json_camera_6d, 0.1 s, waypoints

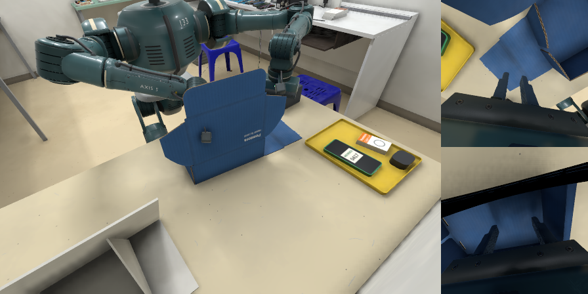R -43 17 701, 7 72 69, -90 35 -27, 70. L 177 -112 740, 6 73 69, -92 -23 32, 25. Base. Camera 518, -7 -73 -68
{"right": {"position": [-0.043, 0.017, 0.701], "rotation": [0.438, 0.600, -0.670, -0.896, 0.351, -0.271], "gripper": 0.070}, "left": {"position": [0.177, -0.112, 0.740], "rotation": [-0.389, 0.649, -0.654, -0.919, -0.229, 0.320], "gripper": 0.025}, "base": [0.000, 0.000, 0.000]}

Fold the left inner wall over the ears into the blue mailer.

{"right": {"position": [-0.042, 0.037, 0.719], "rotation": [0.434, 0.598, -0.674, -0.898, 0.346, -0.272], "gripper": 0.070}, "left": {"position": [0.232, -0.111, 0.770], "rotation": [0.204, 0.661, -0.722, -0.977, 0.183, -0.108], "gripper": 0.000}, "base": [0.000, 0.000, 0.000]}
